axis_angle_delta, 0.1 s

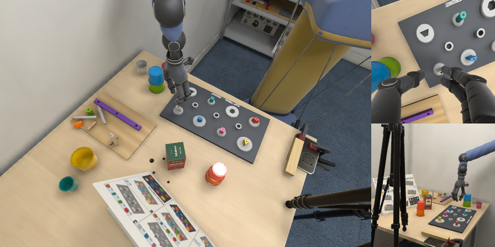R 407 -678 100, 4 8 -100, 68 73 9, 35, tips 0 -29 177, 15 28 178, -15 28 178. Base. Camera 930 -578 783, -49 -4 -87, -20 98 7

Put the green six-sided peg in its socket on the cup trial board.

position: 1.7 -4.3 0.0; rotation: -0.06 -0.01 -1.00 15.0; gripper: 3.5; thumb: 0.0 0.0 0.0; index: 0.0 -0.1 0.0; middle: 0.0 0.0 0.0
base: 0.0 0.0 0.0
